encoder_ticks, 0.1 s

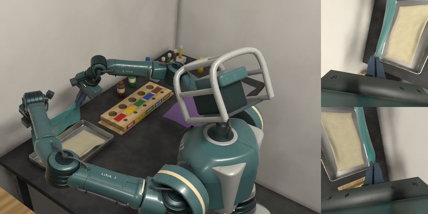R joints 101 11 -90 54 -92 72 -48, 674 -45 171, 44 18 -88, 90 -1 44, 2. L joints 105 28 -98 59 -81 67 -62, 682 175 174, 44 -21 -87, -89 2 -45, 2. Torso joints 294. Base. Camera -256 798 1031, 43 -69 -58, -83 -55 4
3200,2177,1021,2660,999,2863,1504,2,3240,2365,938,2721,1122,2810,1338,2,294,0,0,2048

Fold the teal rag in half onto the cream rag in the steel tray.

3200,2177,1021,2660,998,2862,1504,0,3239,2365,938,2721,1122,2809,1338,0,294,0,0,2048
